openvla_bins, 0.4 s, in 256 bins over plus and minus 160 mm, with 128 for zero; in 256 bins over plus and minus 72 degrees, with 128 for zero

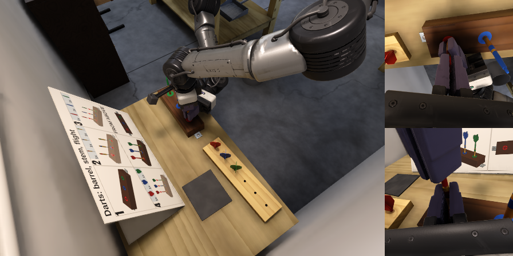R -13 -48 767, -59 72 -38, -81 -48 35, 7. L -17 -73 721, 7 50 86, -24 -83 50, 5. Camera 702, -6 -51 -86

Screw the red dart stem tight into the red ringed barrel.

128 128 128 128 128 128 1 128 128 128 134 174 207 0
